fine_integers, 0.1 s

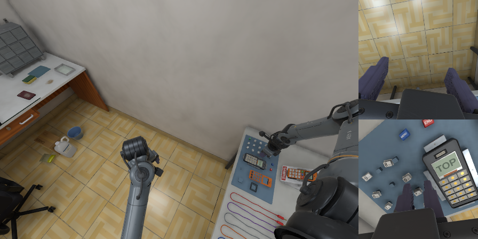R 126 -681 847, 3 -7 -100, 3 100 -7, 20. L 456 -81 1074, 0 0 -100, 0 -100 0, 94. Base. Camera 213 -49 1729, 43 -39 -82, -68 -74 0
12578,-68143,84669,482,31053,-1044,2025,45615,-8074,107384,-31416,0,-1,9400,0,0,0

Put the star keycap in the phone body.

13026,-68584,84572,-2097,31080,-627,2025,45623,-8072,107388,-31416,0,-1,9400,14,15,1
